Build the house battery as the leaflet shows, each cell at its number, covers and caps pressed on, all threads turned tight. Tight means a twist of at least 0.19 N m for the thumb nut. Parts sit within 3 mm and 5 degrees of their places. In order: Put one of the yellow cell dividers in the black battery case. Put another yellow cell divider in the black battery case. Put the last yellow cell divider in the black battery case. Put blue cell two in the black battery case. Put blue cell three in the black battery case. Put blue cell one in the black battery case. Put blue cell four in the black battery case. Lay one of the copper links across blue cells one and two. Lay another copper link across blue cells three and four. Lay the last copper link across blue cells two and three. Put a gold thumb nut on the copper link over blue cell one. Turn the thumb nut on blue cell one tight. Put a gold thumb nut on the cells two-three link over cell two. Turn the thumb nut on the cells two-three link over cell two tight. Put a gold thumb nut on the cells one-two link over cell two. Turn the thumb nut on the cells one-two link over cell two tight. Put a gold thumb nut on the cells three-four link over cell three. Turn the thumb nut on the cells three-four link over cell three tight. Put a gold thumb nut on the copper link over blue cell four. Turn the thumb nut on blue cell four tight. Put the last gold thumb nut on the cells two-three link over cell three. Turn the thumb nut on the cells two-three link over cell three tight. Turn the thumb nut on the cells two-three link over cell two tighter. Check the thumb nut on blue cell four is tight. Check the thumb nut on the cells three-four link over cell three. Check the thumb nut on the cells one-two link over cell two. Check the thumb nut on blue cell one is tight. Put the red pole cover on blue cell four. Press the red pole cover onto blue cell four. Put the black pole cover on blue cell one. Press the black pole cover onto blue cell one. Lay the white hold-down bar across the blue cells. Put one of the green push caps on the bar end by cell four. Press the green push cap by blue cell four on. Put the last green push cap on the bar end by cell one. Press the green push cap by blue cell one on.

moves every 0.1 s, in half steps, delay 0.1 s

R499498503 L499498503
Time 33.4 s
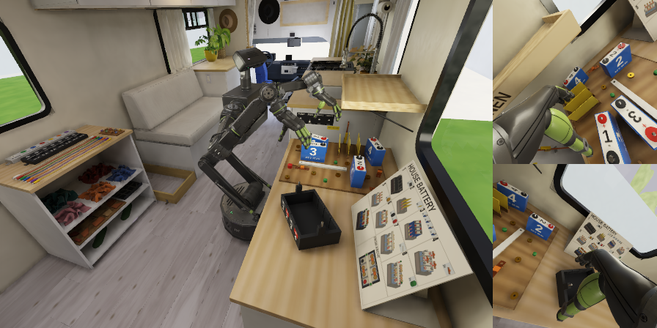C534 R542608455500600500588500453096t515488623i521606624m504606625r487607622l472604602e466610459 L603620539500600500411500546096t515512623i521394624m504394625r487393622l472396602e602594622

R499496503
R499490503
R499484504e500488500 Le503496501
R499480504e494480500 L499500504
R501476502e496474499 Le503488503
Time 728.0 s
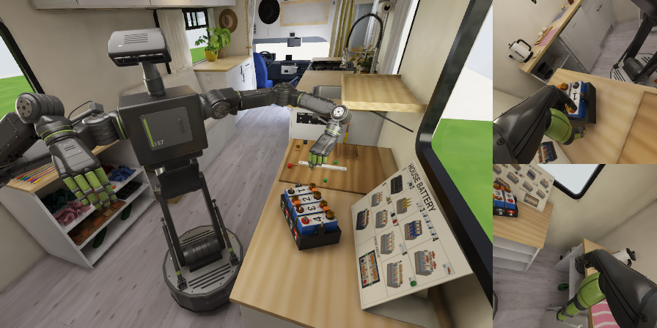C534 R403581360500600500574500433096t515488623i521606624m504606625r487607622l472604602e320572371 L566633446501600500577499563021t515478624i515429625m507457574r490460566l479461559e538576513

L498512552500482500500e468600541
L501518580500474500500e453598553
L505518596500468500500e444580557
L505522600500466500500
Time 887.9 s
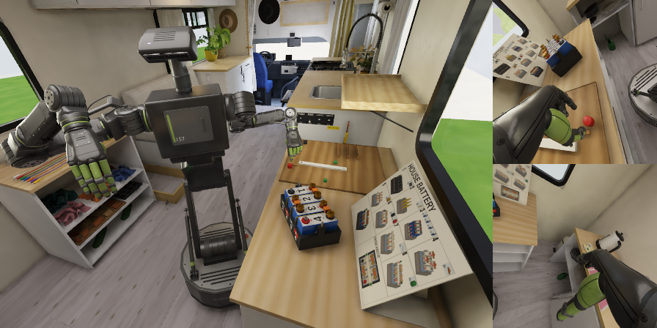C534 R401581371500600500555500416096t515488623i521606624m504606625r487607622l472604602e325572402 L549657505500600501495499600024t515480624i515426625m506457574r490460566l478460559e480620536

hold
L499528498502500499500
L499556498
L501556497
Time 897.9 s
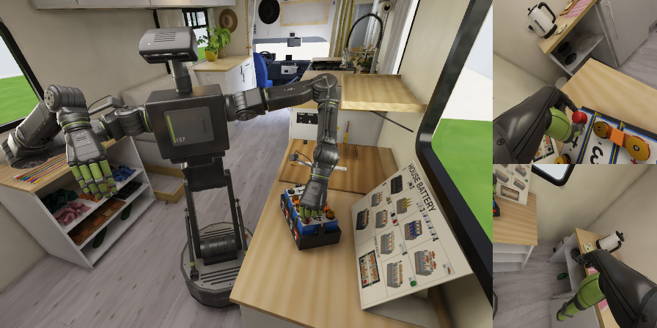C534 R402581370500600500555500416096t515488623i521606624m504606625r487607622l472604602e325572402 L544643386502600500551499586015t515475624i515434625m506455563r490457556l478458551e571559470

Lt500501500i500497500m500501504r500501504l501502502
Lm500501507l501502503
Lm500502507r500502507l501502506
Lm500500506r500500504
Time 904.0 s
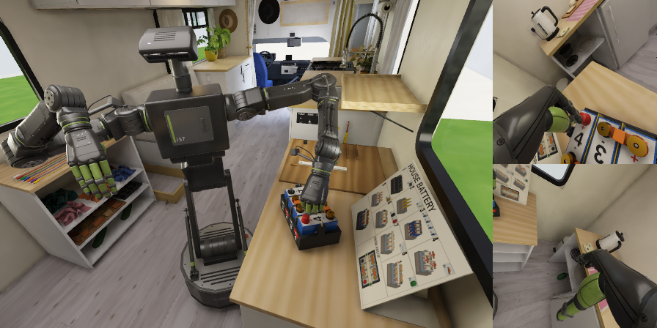C534 R402581370500600500555500416096t515488623i521606624m504606625r487607622l472604602e325572402 L544638386501600499551500586000t509450621i520461620m506456570r490459563l479461557e571560474

Li499474504m500500503r500500502l500500502
Li498491500r500500501
Lt501503500m500500502
Li498500500
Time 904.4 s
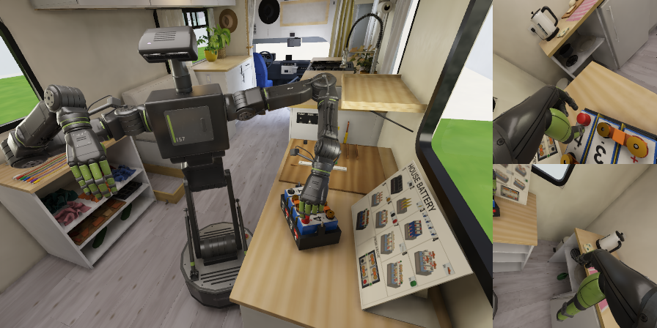C534 R402581370500600500555500416096t515488623i521606624m504606625r487607622l472604602e325572402 L544638386501600499551500586020t513477625i518428625m506456574r490460566l479461559e571560473

L499504503
L499510503
L498516501t501499500i499501501
L498518501500500500500
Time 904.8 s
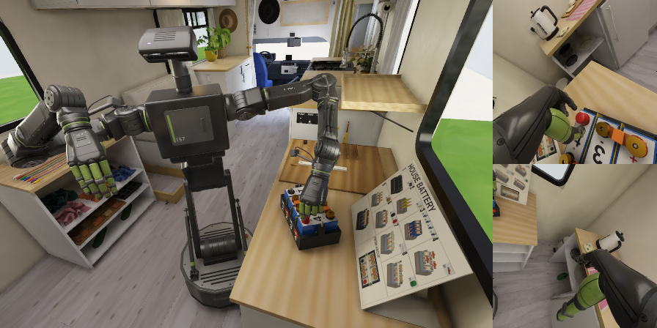C534 R402581370500600500555500416096t515488623i521606624m504606625r487607622l472604602e325572402 L544640386501600499551500586021t514478625i516428625m506456574r490460566l479461560e571560472

L499514503
L501508502
L501504502
hold
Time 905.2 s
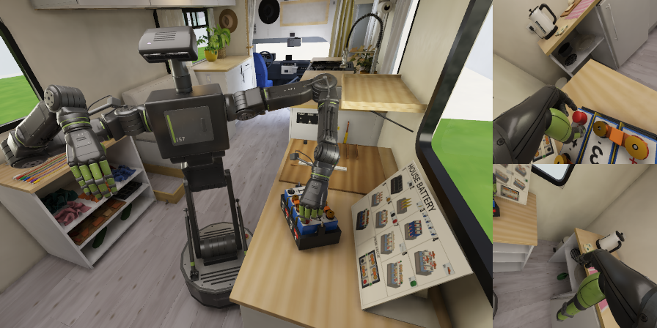C534 R402581370500600500555500416096t515488623i521606624m504606625r487607622l472604602e325572402 L544643386501600500551500586020t515478625i515429626m507456574r490460566l479461560e571560471

hold
Lt500493500i500506500
hold
Lt500493500i500507500
Lt500494499i500502499
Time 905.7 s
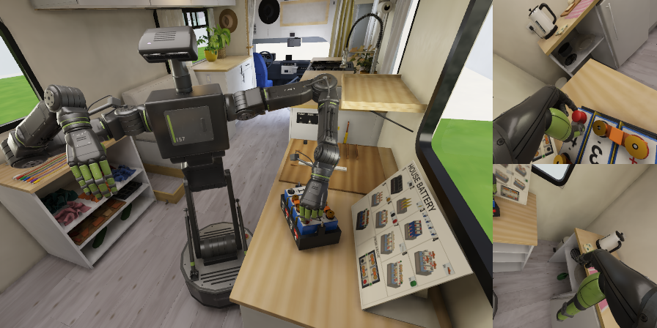C534 R402581370500600500555500416096t515488623i521606624m504606625r487607622l472604602e325572402 L544644386501600500551500586012t515472625i515433626m507456574r490460566l479461560e571560471

Lt500494499
Li501507498
Lt501489497i502515497m500500497r500500498l500500498
Lt502482494i503522494r500500497l501500497
Lt502480493i503523493m500500497
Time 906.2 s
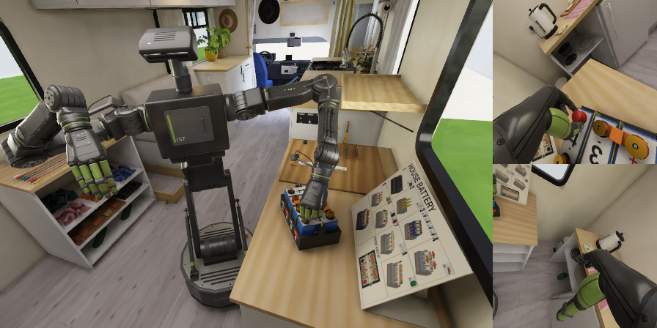C534 R402581370500600500555500416096t515488623i521606624m504606625r487607622l472604602e325572402 L544644386501600500551500586008t515469625i515435626m507456572r490460564l479461558e571560471

Lt502480493i504522492m500500497r500500497l501499497
Lm500500497r500500497
Lm500500497l500500498
Lm500500497r500500497l500500498
hold
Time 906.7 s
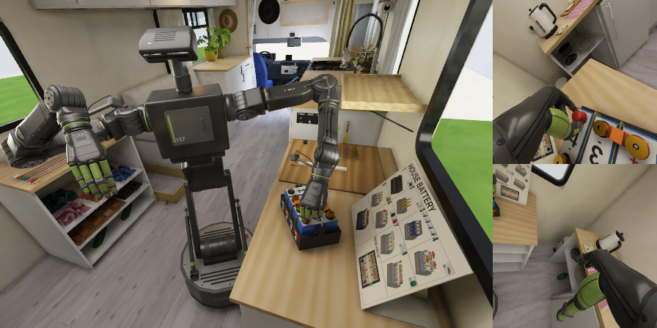C534 R402581370500600500555500416096t515488623i521606624m504606625r487607622l472604602e325572402 L544644386501600500551500586008t515468624i516436626m507456568r490460560l479460554e571560471

L497494503m500500497r500499497l500499498
hold
L497492503m500500497r500499498l500499498
hold
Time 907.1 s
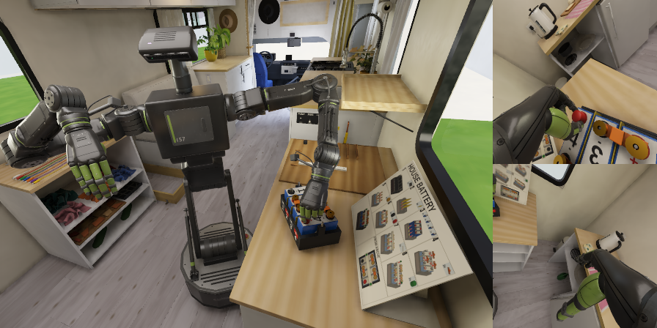C534 R402581370500600500555500416096t515488623i521606624m504606625r487607622l472604602e325572402 L544644386501600500551500586008t515468625i516435626m507456565r490459558l478459552e571560471

hold
L497496503m500499499r499499499l500499499
hold
hold
hold
L499496503
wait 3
Lt502485495i502516495r500499500
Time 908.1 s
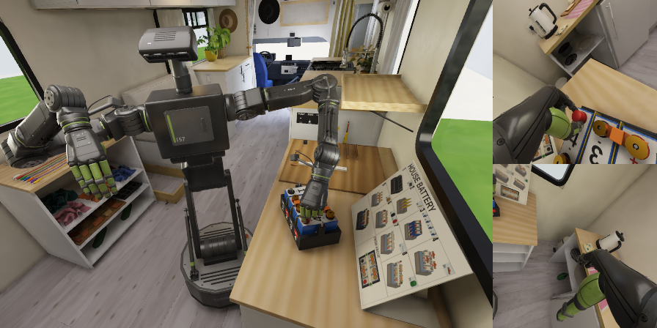C534 R402581370500600500555500416096t515488623i521606624m504606625r487607622l472604602e325572402 L544644386501600500551500586008t515468624i515435626m507455563r490458556l478458551e571560471

L497494503t501495499i501506499
L497490503t500501500i500499500r500501500
Lt500503500i500497500r500501500
Lt500505500i500496500
Lt500509499i500494499m500501505r500500503l500502503
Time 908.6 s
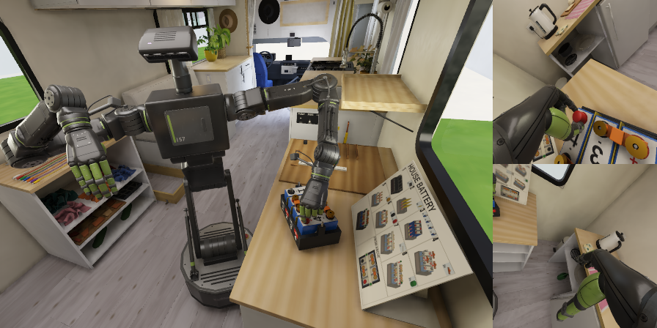C534 R402581370500600500555500416096t515488623i521606624m504606625r487607622l472604602e325572402 L544643386501600500551500586014t515472625i515432626m507455563r490458556l478458551e571560471

Lt500507499m500501506r500501504
Lt500504500i500498500m500500506r500501508l501502506
Li500501500m499500506l501500504
Lm499500505l501500502
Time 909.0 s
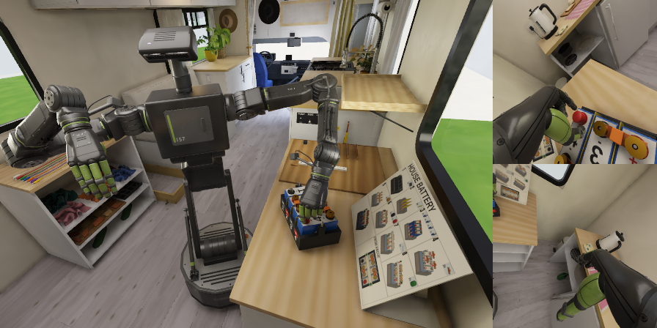C534 R402581370500600500555500416096t515488623i521606624m504606625r487607622l472604602e325572402 L544643386501600500551500586022t515478624i515427626m507456569r490460562l478460556e571560471

Lm500501504r500500502l500500502
L499492503m500500502
L499480503r500500501
L499452503l500500501
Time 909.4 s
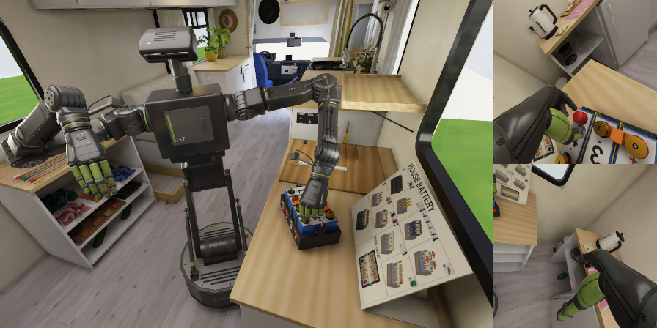C534 R402581370500600500555500416096t515488623i521606624m504606625r487607622l472604602e325572402 L544642386501600500551500586021t515478625i515428625m506457574r490460565l478460558e571560472

L499430503
L497448503
L499480503
hold
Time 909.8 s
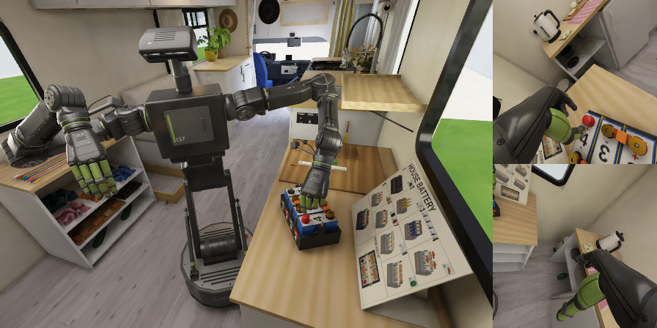C534 R402581370500600500555500416096t515488623i521606624m504606625r487607622l472604602e325572402 L544631386501600499551500586021t515478625i515428625m506456574r490460566l478460559e571560476

Ll501501501
L498498501
hold
B499501503
B496502510
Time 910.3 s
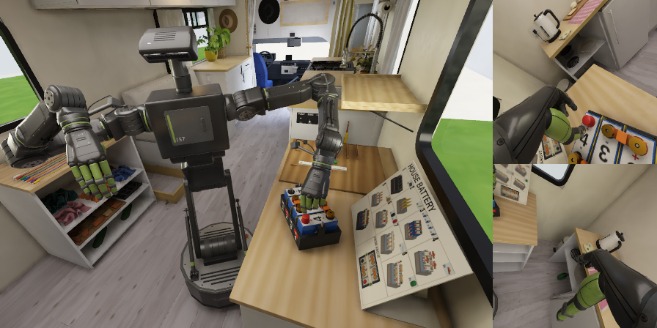C534 R402581370500600500555500416096t515488623i521606624m504606625r487607622l472604602e325572402 L544632386501600500551500586021t515478625i515428625m506456574r490460566l479461560e571560476

B490504521
B485507533
B481509543
B477510552
